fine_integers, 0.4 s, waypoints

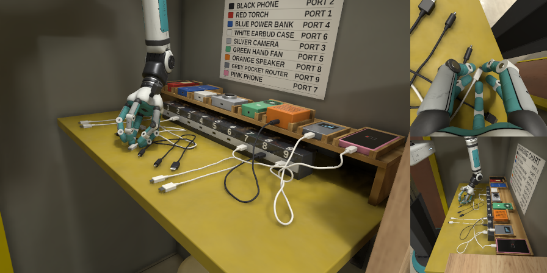R 352 80 24, -53 -36 -77, -34 92 -20, 31, tips 0 -23 147, 23 -7 146, 14 19 147, -13 20 146, -21 -8 146. Base. Camera 28 -582 300, 62 71 -34, 77 -64 5
35234,7959,2447,3498,-24608,3935,3068,0,-2316,14656,2287,-734,14650,1351,1893,14710,-1309,1963,14596,-2146,-774,14631,0,0,0

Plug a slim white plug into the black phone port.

35900,8445,1447,3506,-24615,3933,1305,0,-1341,14666,1366,-431,14653,761,1023,14697,-891,1237,14639,-1320,-435,14677,-10,-4,2
